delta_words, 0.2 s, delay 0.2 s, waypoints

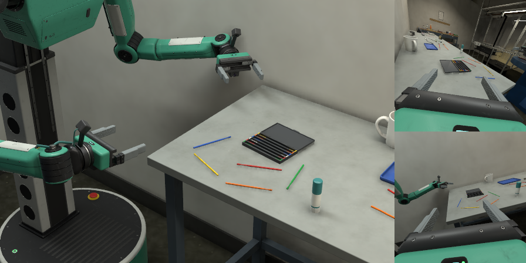R -194 881 1420, 71 10 70, 70 3 -71, 110. L 139 963 1927, 29 10 -95, -95 -5 -29, 110. Camera 1068, -1 52 86, 100 1 0

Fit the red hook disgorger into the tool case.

R right 1 down 34 tipaway 0 L down 34
